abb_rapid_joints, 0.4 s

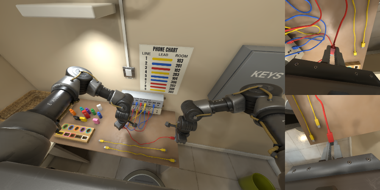R joints 83 25 -118 118 -65 -20 93, 391 -184 920, 0 0 -100, 100 -5 0, 10. L joints 85 16 -122 110 -72 -21 65, 437 195 914, 11 20 -97, -86 50 1, 14. Torso joints 874. Base. Camera 130 10 1572, 69 9 -72, 12 -99 0
T_ROB_R: MoveAbsJ [83.4,24.9,-117.9,118.2,-65.2,-19.6,93.2], vmax, fine, tool0;
T_ROB_R: g_MoveTo 10.4;
T_ROB_L: MoveAbsJ [84.8,15.9,-121.5,109.6,-72.3,-20.9,64.5], vmax, fine, tool0;
T_ROB_L: g_MoveTo 13.7;
Set_torso [874.5];
Set_base [0.0,0.0,0.0];

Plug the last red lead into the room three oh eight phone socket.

T_ROB_R: MoveAbsJ [86.0,25.5,-116.7,119.4,-66.5,-16.8,94.0], vmax, fine, tool0;
T_ROB_R: g_MoveTo 0.4;
T_ROB_L: MoveAbsJ [87.8,6.9,-119.7,105.0,-71.1,-18.1,49.4], vmax, fine, tool0;
T_ROB_L: g_MoveTo 0.0;
Set_torso [873.5];
Set_base [0.2,0.0,0.0];
